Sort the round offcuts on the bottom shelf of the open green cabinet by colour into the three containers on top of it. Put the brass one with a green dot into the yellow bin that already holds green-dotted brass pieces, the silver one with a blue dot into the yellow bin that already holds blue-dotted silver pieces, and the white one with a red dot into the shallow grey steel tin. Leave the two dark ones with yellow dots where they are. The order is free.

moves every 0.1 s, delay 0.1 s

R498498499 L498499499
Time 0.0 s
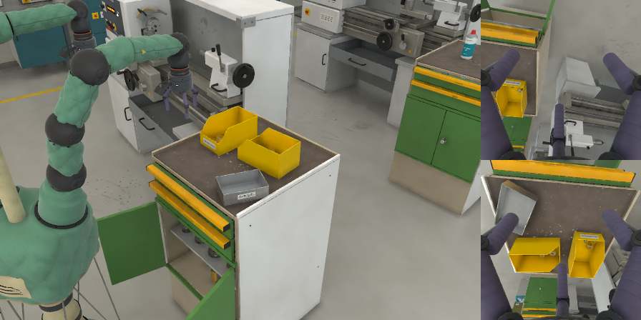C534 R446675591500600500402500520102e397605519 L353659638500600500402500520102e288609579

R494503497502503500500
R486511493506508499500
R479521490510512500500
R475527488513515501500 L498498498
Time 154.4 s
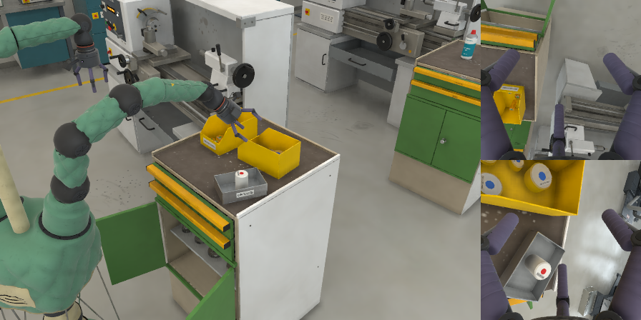C534 R507706611570571508570429508102e410640540 L354671638500600500402500520102e289620579

hold
hold
hold
hold
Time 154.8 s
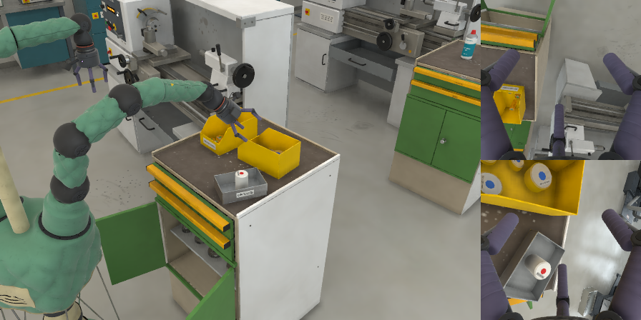C534 R507706611570571508570429508102e410640540 L353671638500600500402500520102e288620579

hold
hold
hold
hold
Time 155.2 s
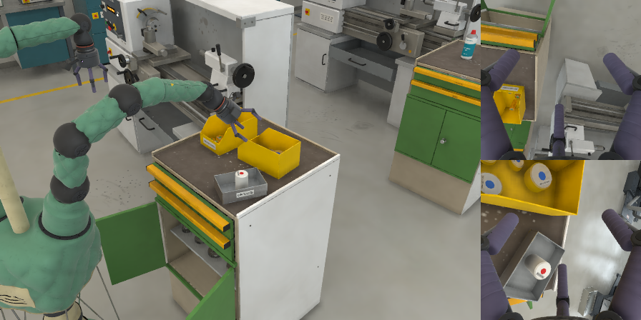C534 R507706611570571508570429508102e410640540 L353671638500600500402500520102e288620579

hold
hold
hold
hold
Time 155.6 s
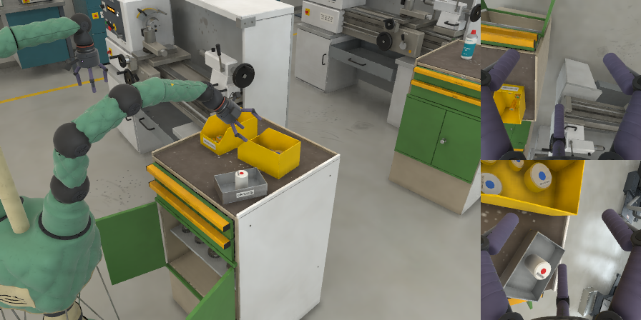C534 R507706611570571508570429508102e410640540 L353671638500600500402500520102e288620579

done
